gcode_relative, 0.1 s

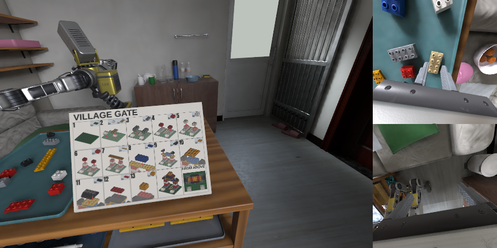R 281 -370 952, 0 0 -100, 0 -100 0, 110. L 222 751 825, 0 0 -100, 99 -17 0, 30. Base. Camera -518 1271 1210, -9 -89 -44, -99 12 -5

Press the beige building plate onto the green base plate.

T2 G91 G1 X-0.3 Y-0.3 Z-5.1
